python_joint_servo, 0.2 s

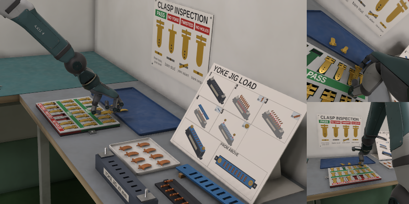R joints 77 21 115 7 3, 196 -526 27, 3 0 -100, 18 -98 1, 25, tips 16 19 107, 16 74 107, 6 45 65. Torso joints 475. Base. Camera -1359 -509 672, 93 -11 -35, -10 -99 6
arm.servo_j([1.349, 0.359, 2.015, 0.116, 0.054])
arm.gripper.move(0.025)
arm.move_thumb(0.016, 0.019, 0.107)
arm.move_index(0.016, 0.074, 0.107)
arm.move_middle(0.006, 0.045, 0.065)
torso.move(0.475)
base.move(0.000, 0.000, 0.000)

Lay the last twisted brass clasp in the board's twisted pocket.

arm.servo_j([1.310, 0.232, 2.204, 0.061, 0.061])
arm.gripper.move(0.010)
arm.move_thumb(0.016, 0.023, 0.106)
arm.move_index(0.017, 0.071, 0.107)
arm.move_middle(0.006, 0.045, 0.064)
